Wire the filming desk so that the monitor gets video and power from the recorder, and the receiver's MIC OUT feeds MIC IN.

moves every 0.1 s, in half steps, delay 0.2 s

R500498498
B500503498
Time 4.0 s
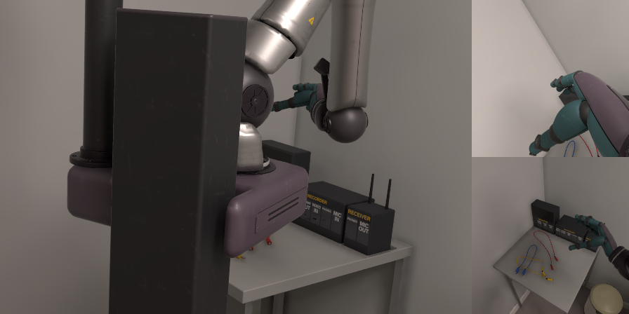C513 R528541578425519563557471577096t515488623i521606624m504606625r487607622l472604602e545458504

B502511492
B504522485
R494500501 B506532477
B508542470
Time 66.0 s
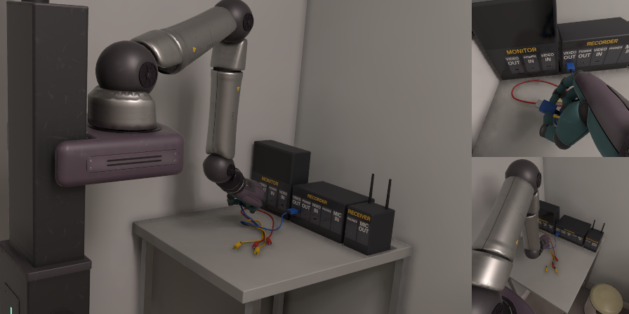C513 R513625654485575564597498525007t517531607i518561609m506545562r490543556l478542551e496502608

R519502512496550499500t501513494i503487493
R519502512496550499500t501515492i503485491
R522502513494550500500
R520504514492550500500t501512494i501487493
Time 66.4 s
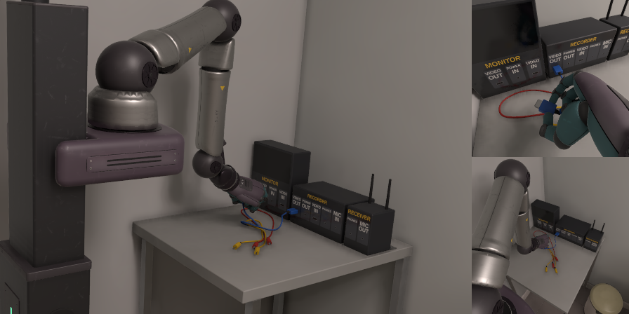C513 R518626657504576564600498497007t517531607i519561609m506545562r490543556l478542551e489502613

R520506514492550502500t502514493i503486492
R520506514492550502500t502513493
R522506515492550502500t501512494i502487493
R523506517492550502500
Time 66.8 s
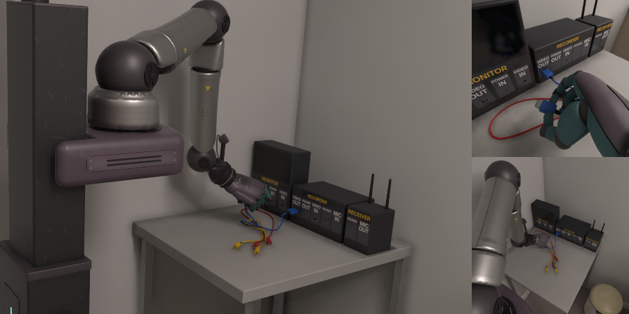C513 R522627659523579557594497466007t517531607i520561609m506545562r490543556l478542551e482504617

R523508517493550504500
R525510518493550506500
R528512522491544506500
R531512523492536508500
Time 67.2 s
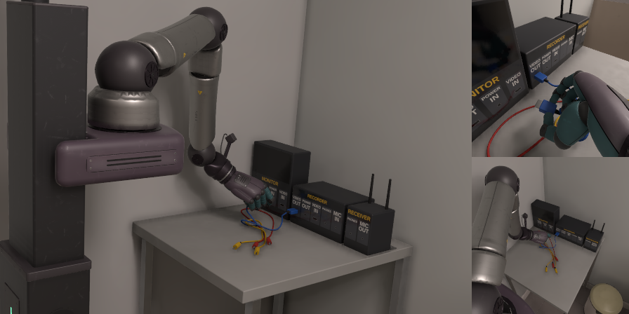C513 R527628662537581545581496441007t517531607i518561609m506545562r490543556l478542551e483510618

R531514523492522508500
R528512522492512508500
R518508514
hold
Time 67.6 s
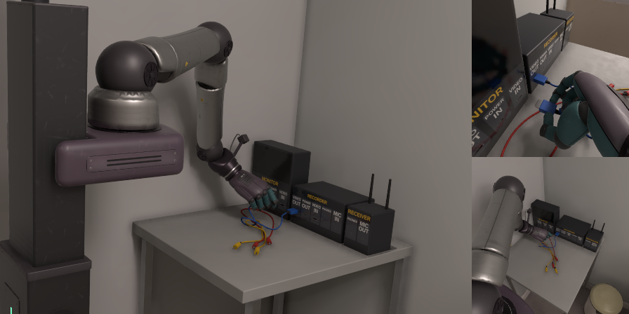C513 R531630666541585534569496428007t517531607i518561609m506545562r490543556l478542551e486516618

R502500501
hold
hold
hold
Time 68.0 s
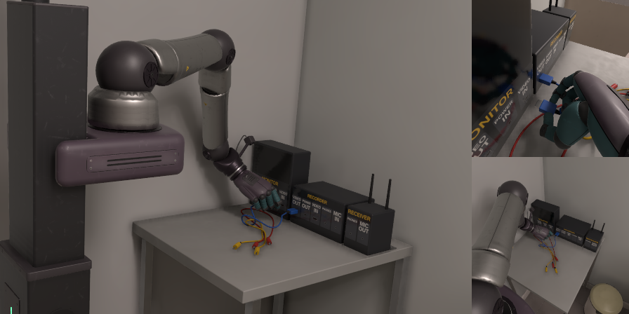C513 R533632668540586531567496426007t517531607i518561609m506545562r490543556l478542551e488520617

R506498500502498501500
R514500505503500503500
R518500508
R516500508
R515498509
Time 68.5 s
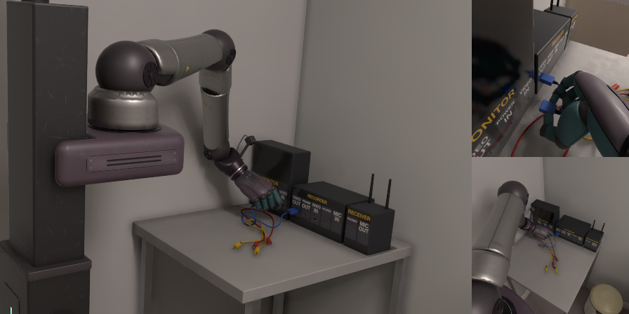C513 R534632668539586532568497427007t517531607i518561609m506545562r490543556l478542551e488520617

R512498507
R510498506
R509498504
R509498504
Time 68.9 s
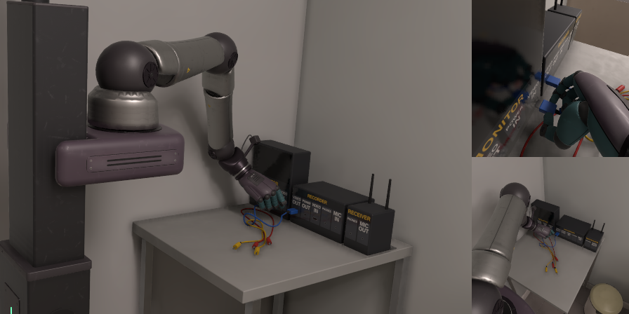C513 R537632670538587532568497426007t517531607i518561609m506545562r490543556l478542551e489522617

R509496504
Rt502514493i503485492
R507496502t502516492i503483490
Rt503519490i504481488
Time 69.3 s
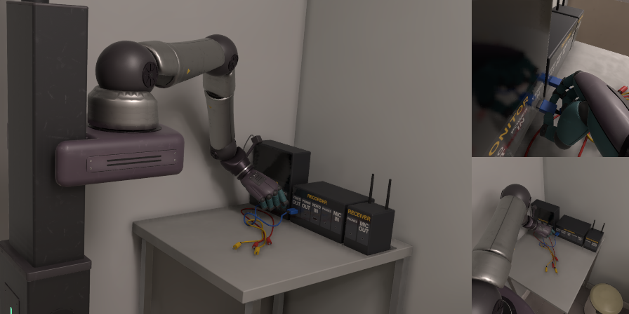C513 R538632671538587532568497426007t517531607i518561609m506545562r490543556l478542551e490523617

Rt503521488i503479486
Rt504522487i502477484
Rt505525485i504475482
hold
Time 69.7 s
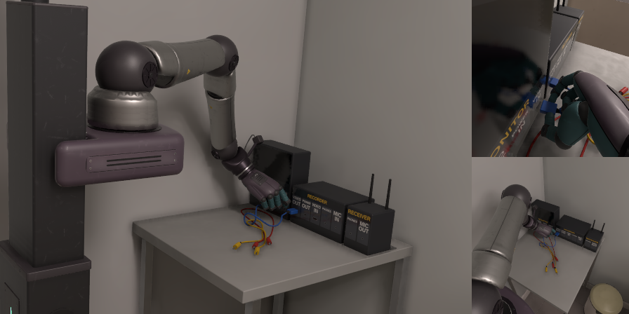C513 R539632671538587532567497426007t516531607i519562609m506545562r490543556l478542551e490523617

hold
hold
R499498502500506500500
R495498503500512500500
R497496505
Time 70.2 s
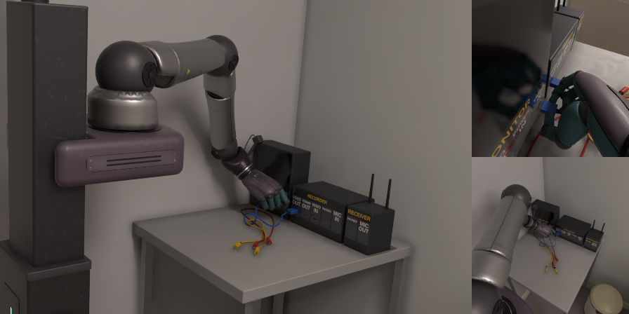C513 R539632671538587532567497426007t516531607i518562609m506545562r490543556l478542551e490523617

R501496506
R505496505
R510496506
R510496508
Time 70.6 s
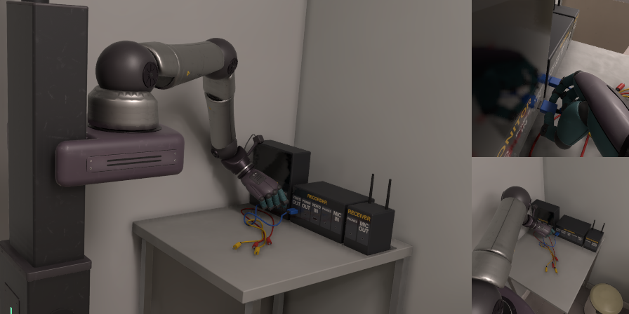C513 R538632671540587530563497423007t516532607i518562609m506545562r490543556l478542551e490525617

R511494512
R513494511
R516492513
hold
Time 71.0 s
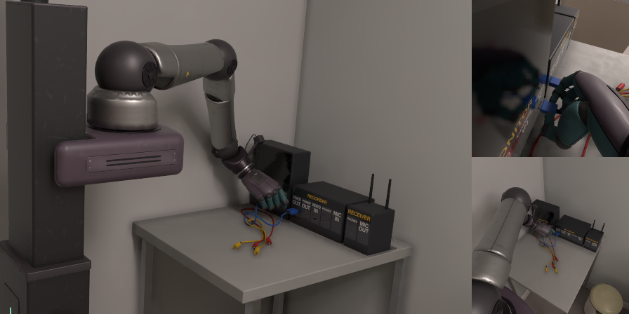C513 R539632672540587529563497423007t516532607i518562609m506545562r490543556l478542551e490526617

hold
R502494501
R500496500
R498496499
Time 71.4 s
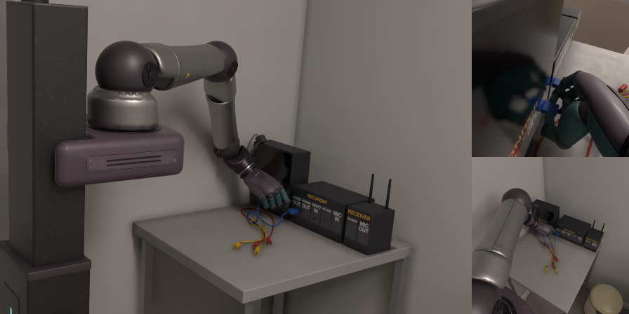C513 R540632673540587529563497423007t516532607i518561609m506545562r490543556l478542551e490526617

R495496497
hold
hold
hold
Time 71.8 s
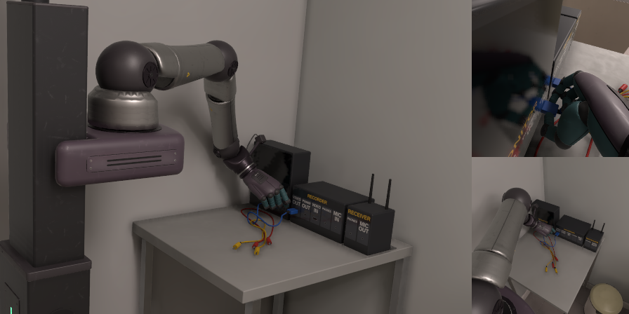C513 R540632673540587530563497423007t516531607i518561609m506545562r490543556l478542551e490526617

R502496500
R505496503
R508494506
R508494506i505475482
R505496505t503519489i503481487m500499503r500499502l500499501
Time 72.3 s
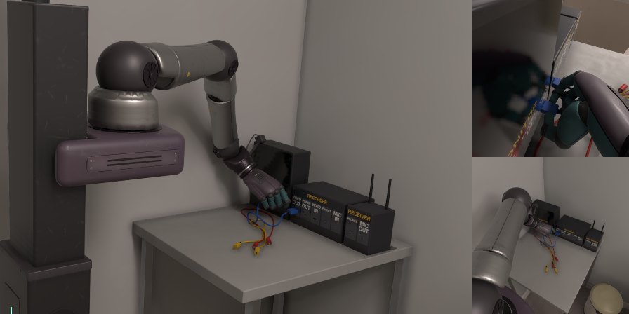C513 R540632673540587530563497423007t516531607i518561609m506545562r490543556l478542551e490526617

R502498501t502506496i501495495m500498507r500498506l501499503
Rt501496500i499505498m500500508l501498507
R500496500t501494501i499506499m500500510l500499505
Rt501493502i499506500m500501509r500500502
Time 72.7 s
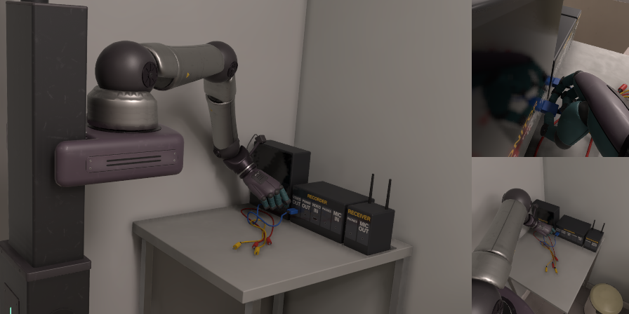C513 R540632673540587530563497423006t516532607i518562608m506543566r490541560l479540553e490527617

R499496494t500497500i499503500m500500508r500500502l500500502
R495482487501502498500t500500499i499500500m500501505r500500502
R487468474505502495500i500499500m500501504r500500502
R476460452510506489500m500501502r500500502l500500501
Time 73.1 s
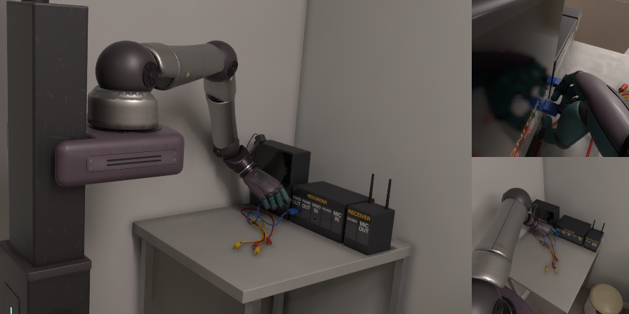C513 R540632673540587530563497423015t517525608i517569608m506543574r490541563l478540557e490526617

R464460429513514484500m500500499e478432503
R455470410512526483500
R452480399509536485500t500501499m500500497l501500501
R454490396507544488500
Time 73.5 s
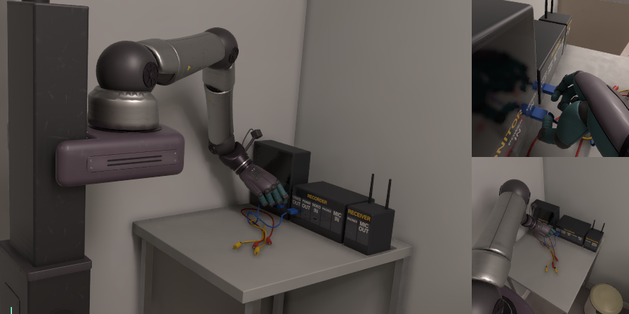C513 R537626667545583532561498421015t517526607i517568608m506544577r490541565l478539559e489517617

R458496399504546491500
R462498406502548493500
R464500414503548495500
R469500423501550496500
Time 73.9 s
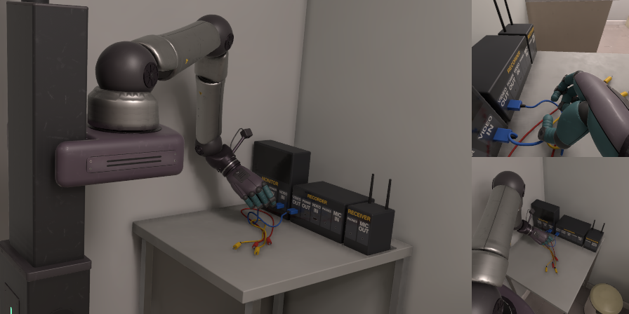C513 R529624649559578523539498408014t517527606i517568608m506544575r490541566l479539560e486511617

R472500429501550496500
R475500434501548498500
R476500438501548498500
R479498441500548500500
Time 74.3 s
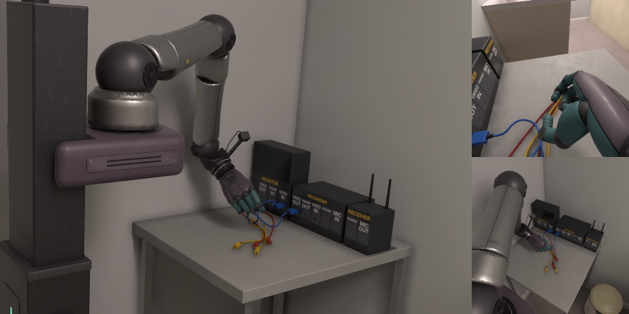C513 R525624637565576509515498401014t517527606i517568608m506544575r490541566l479539560e488511616

R482498445500548500500
R483498449500548500500
R484500450502548500500e524512490
R484500452500548500500
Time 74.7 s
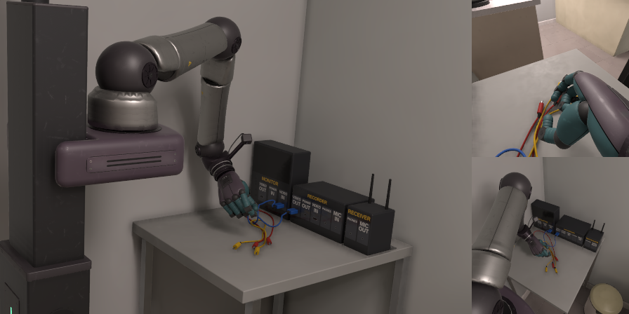C513 R522624627565575491488498401014t517527606i517568608m506544575r490541566l479539560e492512614

R487502456502548500500
R489502457500548500500
R490504461502550500500
R493508465502550501500
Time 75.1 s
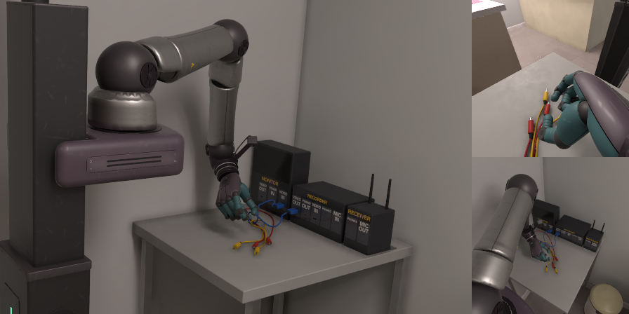C513 R519624619561575474462499407014t517527606i517568608m506544575r490541566l479539560e496514612

R494510468502548501500
R498512476502548501500
R500516482502548501500e544532469
R506522490505548503500e552546462
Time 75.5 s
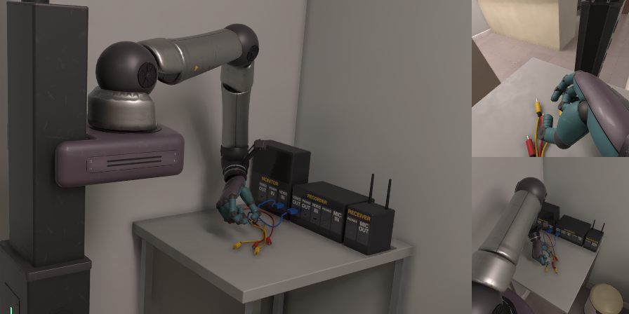C513 R517625612551576459438500422014t517527606i517568608m506544575r490541566l479539560e502516608

R509524496505548503500e558554453
R510524500505542503500e551552454
R510520500504536501500e540544461
R508516500504528501500e530536472
